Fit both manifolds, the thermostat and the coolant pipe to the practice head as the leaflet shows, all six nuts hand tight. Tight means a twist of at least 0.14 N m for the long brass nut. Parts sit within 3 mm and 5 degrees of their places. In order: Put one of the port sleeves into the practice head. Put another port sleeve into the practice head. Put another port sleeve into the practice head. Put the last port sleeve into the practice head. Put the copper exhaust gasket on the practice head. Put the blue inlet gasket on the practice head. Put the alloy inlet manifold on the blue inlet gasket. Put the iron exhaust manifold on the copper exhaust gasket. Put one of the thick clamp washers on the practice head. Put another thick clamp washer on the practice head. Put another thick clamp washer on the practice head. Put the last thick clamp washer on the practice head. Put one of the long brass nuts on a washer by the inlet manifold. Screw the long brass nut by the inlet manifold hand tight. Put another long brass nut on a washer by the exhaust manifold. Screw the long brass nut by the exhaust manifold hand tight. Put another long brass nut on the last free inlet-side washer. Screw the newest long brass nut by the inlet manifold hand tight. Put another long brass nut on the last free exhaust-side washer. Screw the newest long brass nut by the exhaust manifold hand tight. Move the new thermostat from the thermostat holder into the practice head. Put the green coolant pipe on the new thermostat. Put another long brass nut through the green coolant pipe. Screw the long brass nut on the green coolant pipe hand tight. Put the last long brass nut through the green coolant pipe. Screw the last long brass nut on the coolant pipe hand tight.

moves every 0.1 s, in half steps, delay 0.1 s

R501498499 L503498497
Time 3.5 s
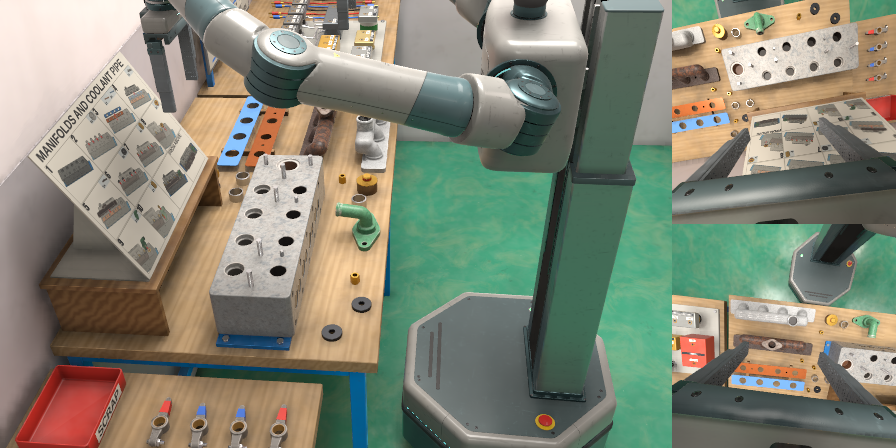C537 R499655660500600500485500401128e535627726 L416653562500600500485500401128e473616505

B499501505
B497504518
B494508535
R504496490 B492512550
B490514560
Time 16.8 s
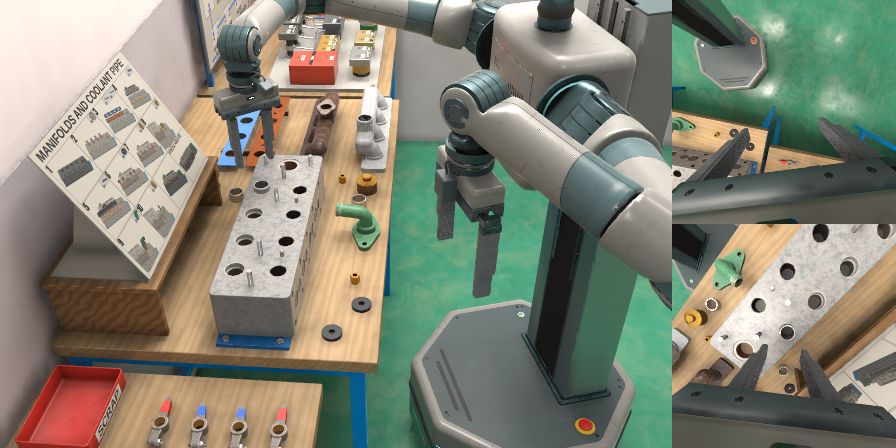C537 R445701578500600500409500458060e478634654 L538674451500600500525500403128e597634397

R444532633500586500500e530516576
R444544633500586500500e530520571
R445550631500586500500
R449566597500570500500
R457586550501550501500
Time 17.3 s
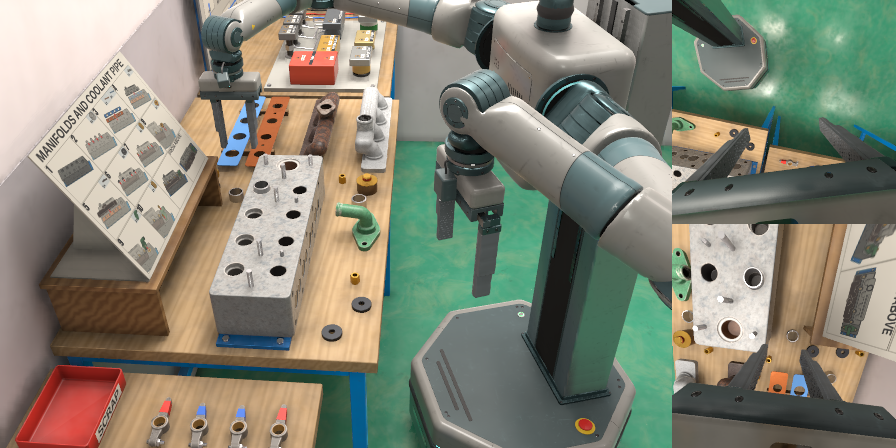C537 R433708604501600500402501518060e484637670 L538674451500600500525500403128e597634397

R469596499501526501500
R480594463500512503500
R491580459
R497566473
R501544490
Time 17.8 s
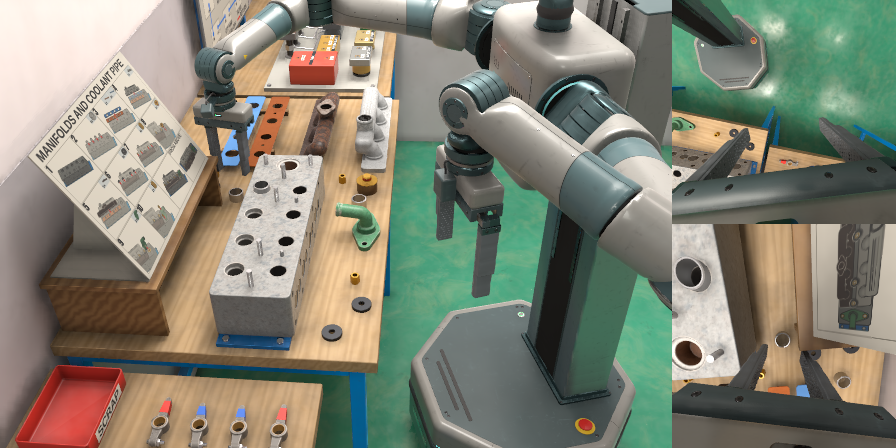C537 R427726603500600500406500534060e482646668 L538674451500600500525500403128e597634397

R501524499
hold
hold
hold
hold
R504522496
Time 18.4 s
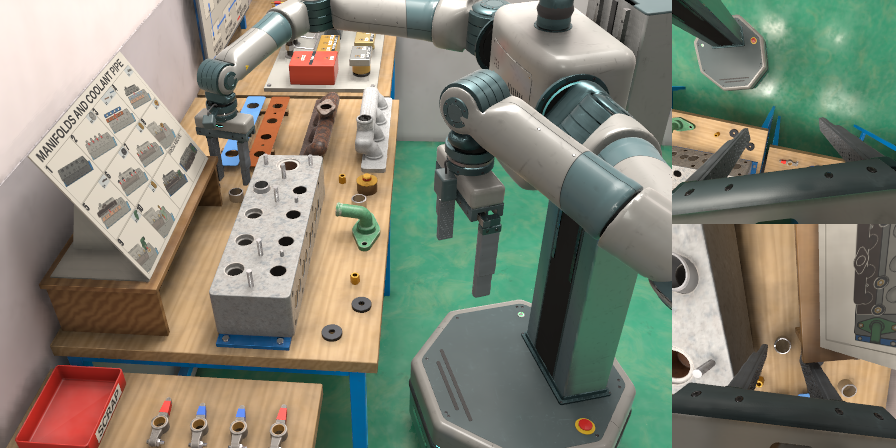C537 R427731602500600500406500534060e482650666 L538674451500600500525500403128e597634397

R505544491
R505554494
R503546497
R503528500500500500500
hold
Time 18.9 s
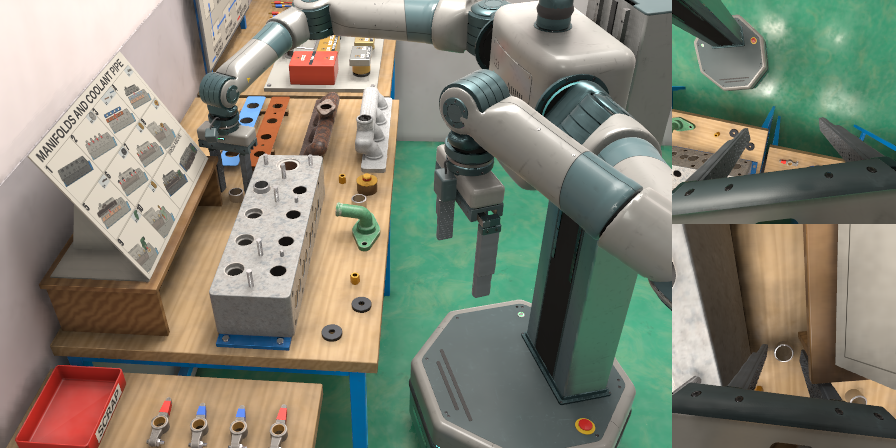C537 R428739601500600500406500534060e481654665 L538674451500600500525500403128e597634397

hold
hold
R501498501500500500460
R501498501500500500460
R501498501500500500460
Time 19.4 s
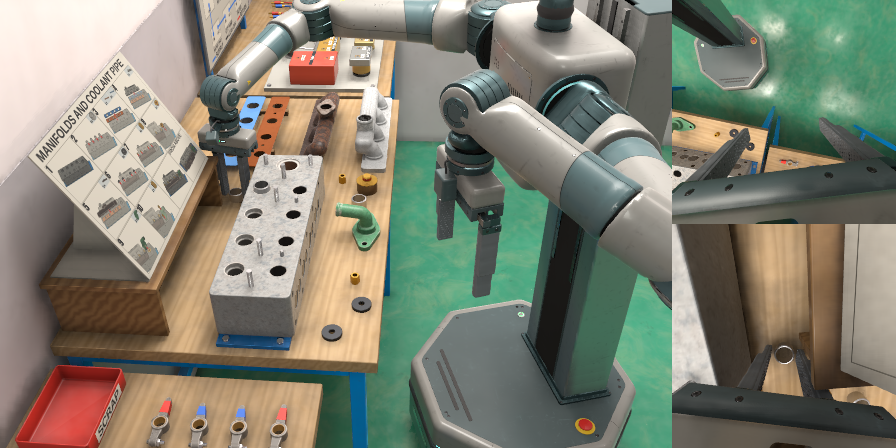C537 R428740601500600500406500534035e481654665 L538674451500600500525500403128e597634397

R501498501500500500490
R501498501500500500490
R501498501500500500490
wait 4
R503468506e502478504
R509436511
R517396523
R528372534500498500500
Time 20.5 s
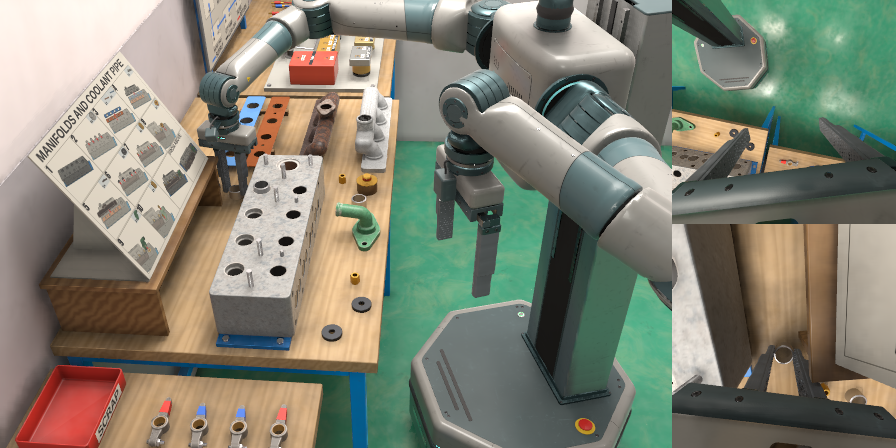C537 R428736601500600500406500534035e481652666 L538674451500600500525500403128e597634397

R537356528500492500500
R543356509500488500500
R543380458501484499500
R540412409501480499500e478452444
R536448368501480499500e460464407
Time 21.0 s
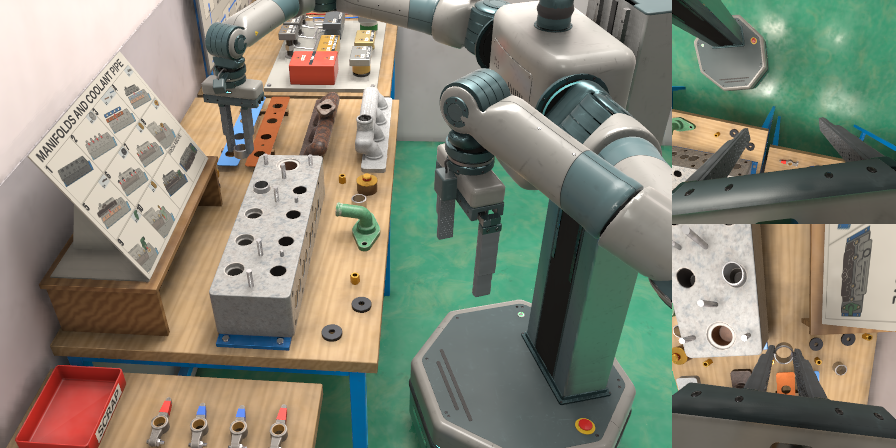C537 R435709604499600500404499529035e485639673 L538674451500600500525500403128e597634397

R533472351501480499500e455476389
R533484343500480500500e456486379
R531488341497480500500e459492370
R530490340497480500500e466494368
R528494344497480500500
